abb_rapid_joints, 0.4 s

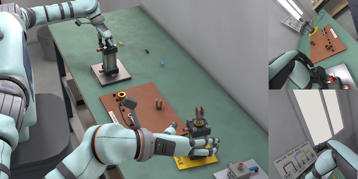R joints -26 77 43 129 70 -52 124, 410 -418 491, 72 57 -39, 63 -77 4, 81, tips 13 -10 103, 18 89 104, 3 90 105. L joints 2 63 2 81 123 -89 -43, 371 489 163, 0 0 -100, -56 83 0, 12, tips 14 -22 91, 14 -56 91, 5 -37 62. Torso joints 427. Base. Camera 161 -938 1066, 18 76 -62, 97 -25 -3
T_ROB_R: MoveAbsJ [-25.8,77.2,42.5,129.4,69.7,-51.8,123.9], vmax, fine, tool0;
T_ROB_R: g_MoveTo 80.6;
T_ROB_R: Set_thumb [12.6,-10.3,103.3];
T_ROB_R: Set_index [17.8,89.0,104.3];
T_ROB_R: Set_middle [3.4,89.6,105.3];
T_ROB_L: MoveAbsJ [2.2,63.1,2.2,80.9,123.4,-89.0,-43.2], vmax, fine, tool0;
T_ROB_L: g_MoveTo 11.6;
T_ROB_L: Set_thumb [14.4,-22.2,90.6];
T_ROB_L: Set_index [14.3,-56.5,91.4];
T_ROB_L: Set_middle [5.4,-36.5,61.8];
Set_torso [426.6];
Set_base [0.0,0.0,0.0];

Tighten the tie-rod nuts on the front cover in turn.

T_ROB_L: MoveAbsJ [0.0,63.0,3.1,83.3,120.7,-85.2,-40.1], vmax, fine, tool0;
T_ROB_L: g_MoveTo 11.8;
T_ROB_L: Set_thumb [14.3,-22.3,90.6];
T_ROB_L: Set_index [13.9,-56.3,91.3];
T_ROB_L: Set_middle [5.4,-36.6,61.8];
